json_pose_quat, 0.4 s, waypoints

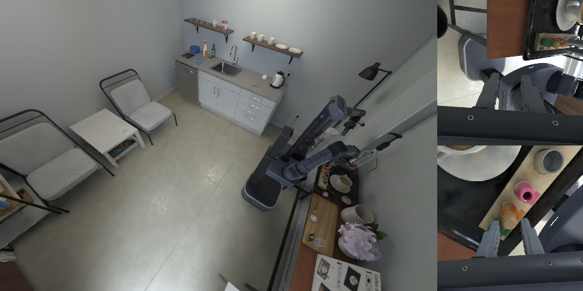R 334 77 1110, 0 0 -100, -76 -65 0, 29. L 321 418 1215, 0 -57 -82, 0 -82 57, 31. Base. Camera -259 -1094 2167, -27 55 -79, 83 54 9
{"right": {"position": [0.334, 0.077, 1.110], "rotation": [0.001, 0.909, -0.417, -0.002], "gripper": 0.029}, "left": {"position": [0.321, 0.418, 1.215], "rotation": [0.300, 0.954, 0.001, -0.002], "gripper": 0.031}, "base": [0.000, 0.000, 0.000]}

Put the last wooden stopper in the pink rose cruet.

{"right": {"position": [0.291, -0.059, 1.172], "rotation": [0.002, 0.909, -0.417, -0.002]}}
